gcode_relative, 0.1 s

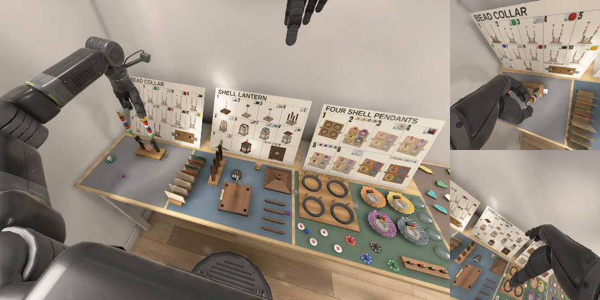R 438 -1 578, 0 0 -100, 100 0 0, 96, tips 15 -12 123, 21 106 124, 4 106 125, -13 107 122, -28 104 102. L 495 473 256, -37 -34 -86, -64 -58 50, 17, tips 16 -30 124, 24 -63 125, 7 -63 125, -10 -41 65, -21 -39 59. Base. Head 15 49. Camera 72 23 657, 63 17 -76, 25 -97 0

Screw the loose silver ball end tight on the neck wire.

T2 G91 G1 X-0.6 Y-0.1 Z-0.2 A-0.1 B0.0 C12.1 S17.5
